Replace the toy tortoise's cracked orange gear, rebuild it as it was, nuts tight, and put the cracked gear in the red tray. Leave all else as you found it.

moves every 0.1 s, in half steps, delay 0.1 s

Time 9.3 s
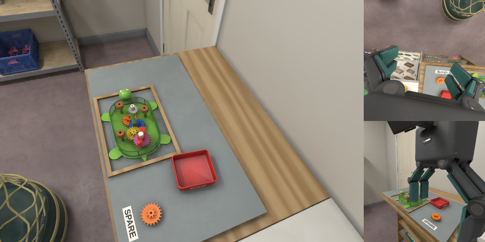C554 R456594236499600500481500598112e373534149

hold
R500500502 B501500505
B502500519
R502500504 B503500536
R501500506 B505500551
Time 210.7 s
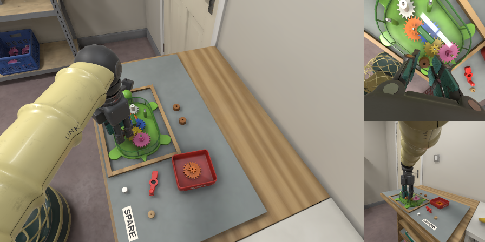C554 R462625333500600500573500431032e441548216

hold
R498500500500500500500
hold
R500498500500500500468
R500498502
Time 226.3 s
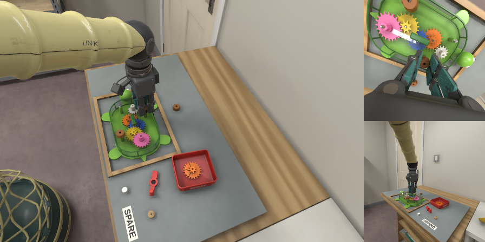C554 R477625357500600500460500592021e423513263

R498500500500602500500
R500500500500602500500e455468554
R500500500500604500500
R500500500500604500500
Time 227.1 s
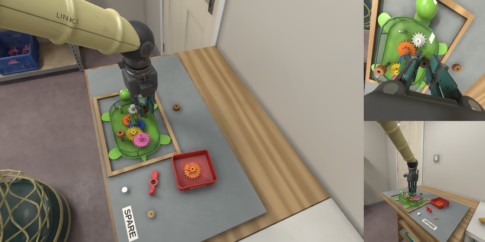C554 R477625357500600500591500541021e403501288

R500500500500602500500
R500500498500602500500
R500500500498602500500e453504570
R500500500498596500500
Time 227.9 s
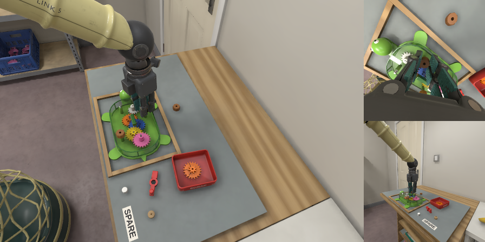C554 R477625357500600500568500427021e387501311

R500500498500500500511
hold
hold
hold
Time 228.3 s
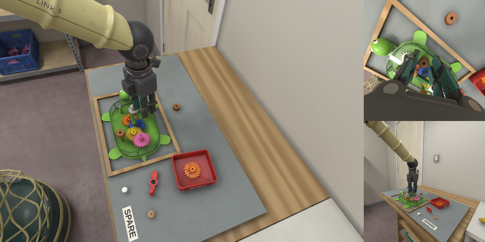C554 R477625357500600500568500426032e387501311

R498500502500492500500
R498500502498456500500
R500498500498418500500
R500500500500400500500e549494428
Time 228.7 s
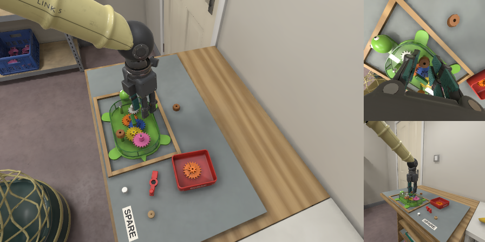C554 R477625357500600500573500431032e388500309

R500500500500396500500
R500500500500398500500
R500498502500398500500e551508429
R500498500500398500500
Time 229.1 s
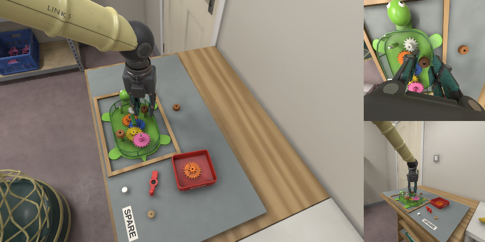C554 R477625357500600500600500499032e398500295

R500498498500398500500
R498500500500398500500e551520435
R498500502500398500500
R500500500500398500500e550528441
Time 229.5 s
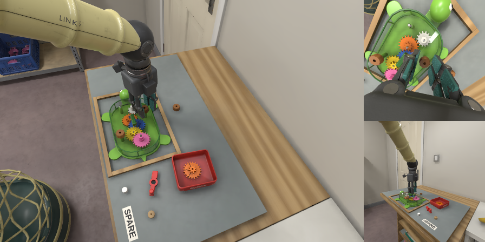C554 R477625357500600500565500576032e409503280

R500500500500398500500
R500500500500398500500e547536446
R500500500500398500500
R500500500500398500500e545540452
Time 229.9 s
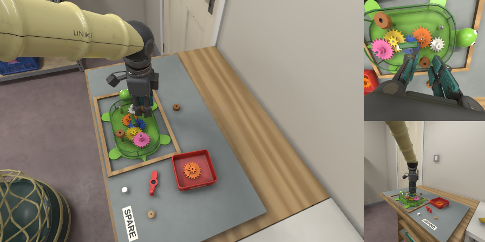C554 R477625357500600500502500600032e419510267

R498500502498398500500
R500500502500398500500e540542460
R500500502500398500500
R500500498500398500500e534542463
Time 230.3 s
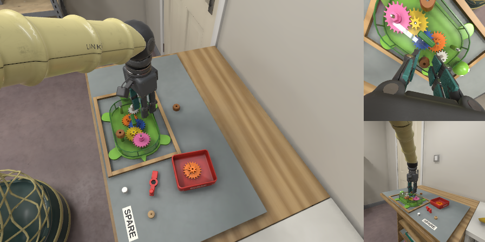C554 R477625357500600500424500565032e428518258

R498500500500398498500
R500500500500398498500e529542471
R498500502500398500500
R500500500500398500500e526540476
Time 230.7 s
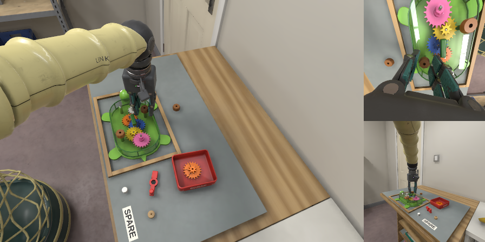C554 R477625357500600500400500493032e435527251

R500500500500398500500
R498500500498398500500e524538482
R498500502498398500500
R500500502500398500500e519536486
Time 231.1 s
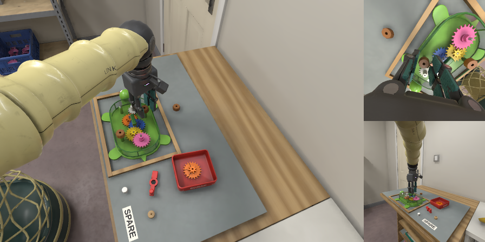C554 R477624357500600500434500425032e440535246

R500500500500398500500
R500500500500398500500e515534485
R500500502500396500500
R500500500500396500500e515532489
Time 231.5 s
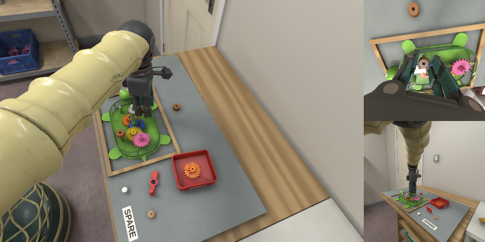C554 R477624357500600500505500400032e444543244

R498498500500398500500
R498500500500398498500e513530491
R500500502500404498500
R500502500500440500500
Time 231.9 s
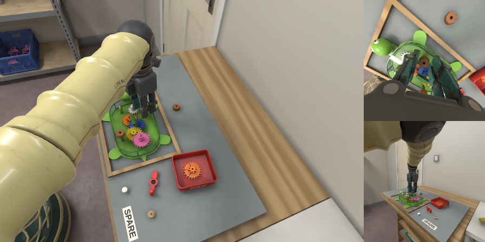C554 R477624357500600500574500433032e447549241

hold
hold
hold
hold
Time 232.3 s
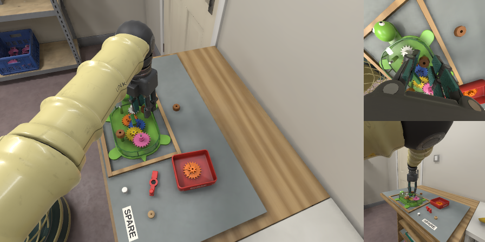C554 R477625357500600500589500455032e448551241

R498500500500500500468
hold
hold
R500498500
R500498500500508500500
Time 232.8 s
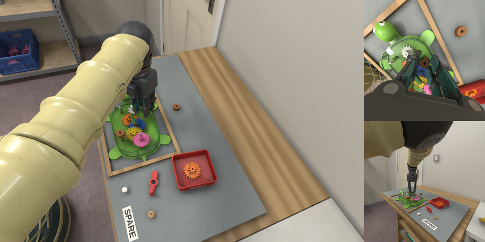C554 R477625357500600500589500455023e448551241

R500498500500544500500e498494502
R500498500500582500500
R500498500500598500500
R500498500500602500500e487472509
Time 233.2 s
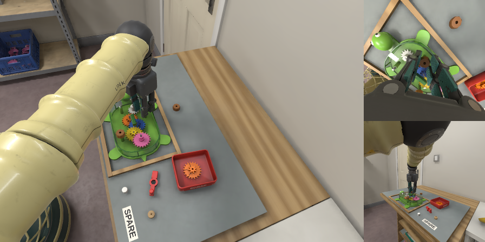C554 R477625357500600500570500429023e447549241

R500498500500604500500
R500498500500604500500e487472509
R500498498500604500500
R500500498500602500500
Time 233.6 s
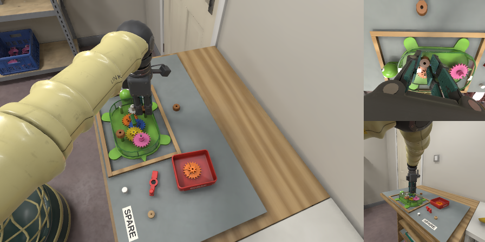C554 R477625357500600500500500400023e444543244

R500500498500602500500e483466512
R500498498500604500500
R500498498500604500500
R500500498500602500500e478464518
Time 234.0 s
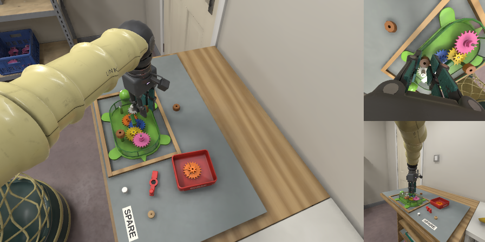C554 R477625357500600500430500429023e440535247

R500500496500602500500
R500500496500602500500e474462522
R498500496498604502500
R498500496498604502500e469460531
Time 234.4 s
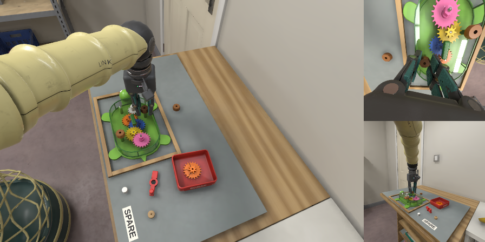C554 R477625357500600501400500499023e435527251

R498500498498602502500
R498500498498602502500e466458535
R498500498498604502500
R498500498500604500500e462460541
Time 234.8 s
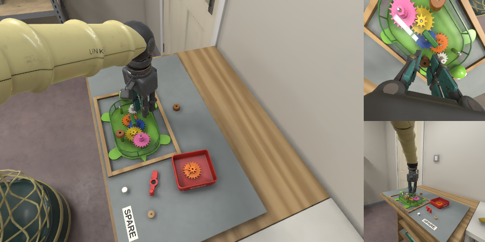C554 R477625357500600501422500562023e428518258

R498500498500602500500
R498500498500602502500
R498500500500602502500e457464552
R498500500498602500500
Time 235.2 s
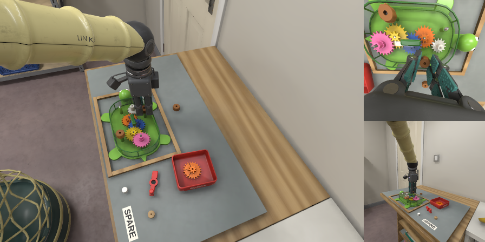C554 R477625357500600501498499600023e419510267

R498500500498602500500e452470558
R498500500500604500500
R500500500500604502500
R500500500498602502500e451482566
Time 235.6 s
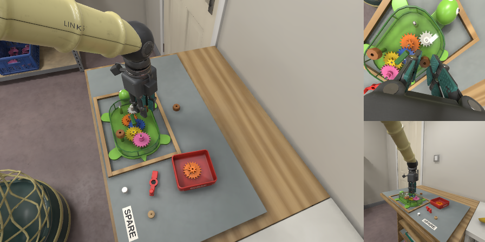C554 R477625357500600501569500572023e409503279

R500500500498602500500
R500500500500602500500e451490568
R500500500500602500500
R500500500500602500500e453498570
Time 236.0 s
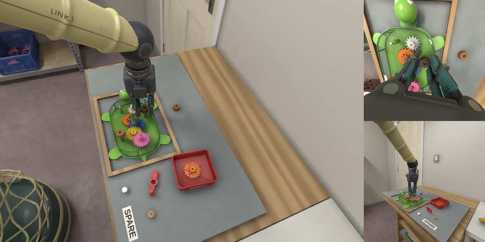C554 R477625357500600501600500503023e399500293

R500500500498602500500
R500500500498594500500e457506566
R500500500500558500500
R500500500500520500500
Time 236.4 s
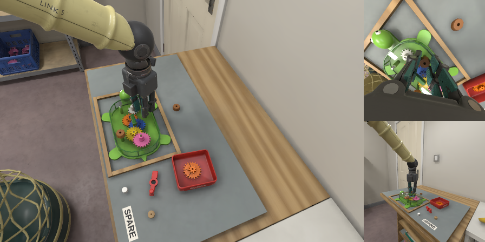C554 R477625357500600500575500433023e389500308

hold
hold
R500500500500500500510
R500500500500500500509
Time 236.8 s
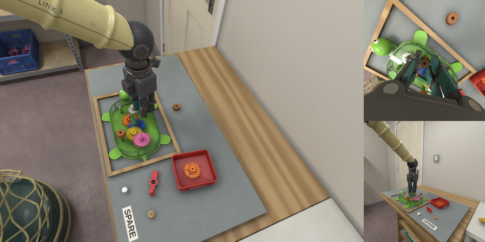C554 R477625357500600500568500427023e388500310

hold
hold
R500500500500476500500
R500500500500432500500
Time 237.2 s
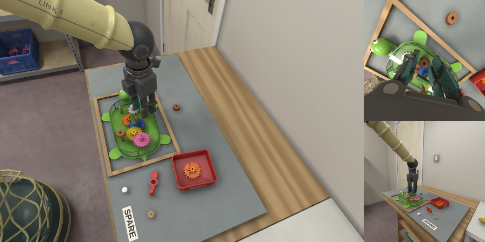C554 R477625357500600500568500427032e388501310

R500498498500402498500e542494436
R500498498500394498500
R498498500500394500500e551504429
R498500502498394500500
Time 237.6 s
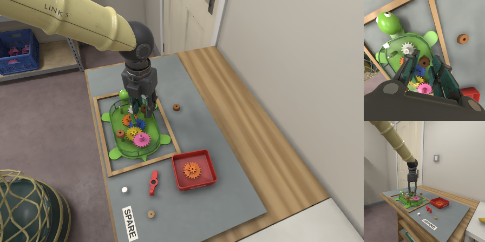C554 R477625357500600500598500482032e396499298

R503502494498394500500e555514429
R500500498500394500500
R500498500500394500500
R500500502500394500500e553528435
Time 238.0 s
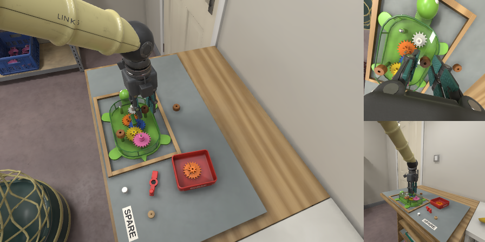C554 R477625357500600500587500550032e407502283

R500500502500394500500
R500500500500394500500e550534439
R498500500500394500500
R500500500500394500500e547540448
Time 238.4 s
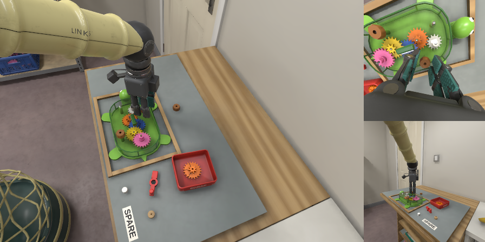C554 R477625357500600500513500599032e417508270

R500500500500394500500
R500500500498394500500e542542456
R498500500498394500500
R500500500500394500500
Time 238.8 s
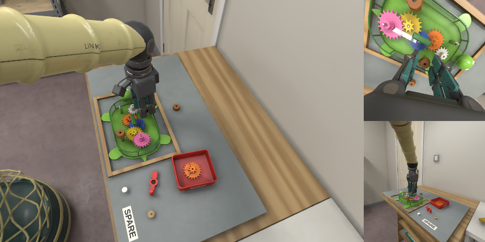C554 R477625357500600500437500578032e427517259

R500500500500394500500e534544465
R498500502500394500500
R500500502500394500500e531544471
R500500500500394500500
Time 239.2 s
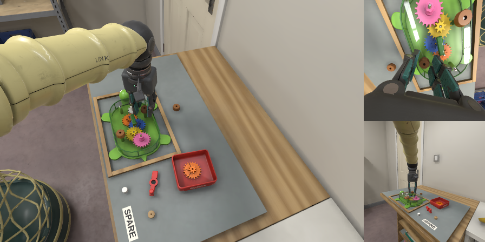C554 R477625357500600500400500508033e434526252

R500500498500394500500e524542476
R498500500500394500500
R498500502500394500500e522538482
R500500502500394498500
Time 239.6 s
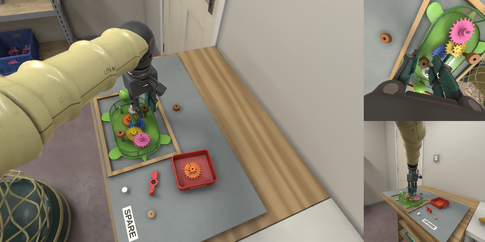C554 R477625357500600500425500434032e440535247

R500502500500394498500e519536486
R498500500500394500500
R498500500498394500500e517536488
R500500500500394500500
